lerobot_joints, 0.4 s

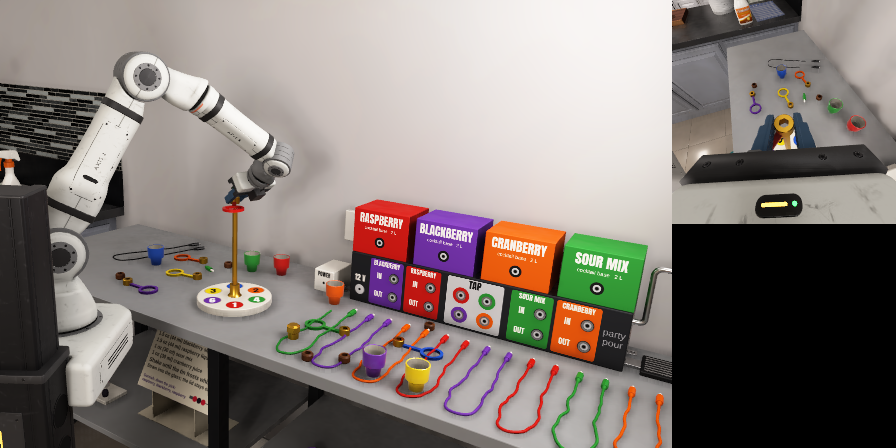R joints 60 22 104 54 79 53, 445 -318 1166, 59 56 -58, 69 -73 0, 26. Torso joints 558. Base. Camera -1110 -522 1518, 97 -5 -26, -4 -100 5
{"j1.pos": 60.3, "j2.pos": 22.4, "j3.pos": 103.7, "j4.pos": 53.5, "j5.pos": 79.0, "j6.pos": 53.1, "grip.pos": 24, "t1.pos": 557.6, "forward.pos": 0.0, "left.pos": 0.0, "turn_left.pos": 0.0}

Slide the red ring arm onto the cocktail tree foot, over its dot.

{"j1.pos": 60.1, "j2.pos": 23.9, "j3.pos": 105.2, "j4.pos": 53.9, "j5.pos": 76.9, "j6.pos": 50.9, "grip.pos": 0, "t1.pos": 557.7, "forward.pos": 0.0, "left.pos": 0.0, "turn_left.pos": 0.0}
